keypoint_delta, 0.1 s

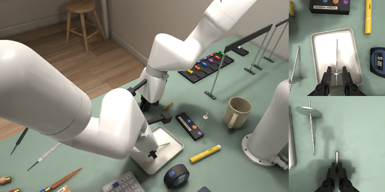R 29 638 591, -21 97 -15, -59 0 80, 8. L 34 615 389, 30 94 18, 53 -1 -85, 26. Camera 668, 3 71 71, 100 -4 0

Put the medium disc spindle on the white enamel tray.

R500500500496500506504500495 L500513501480502518507502474
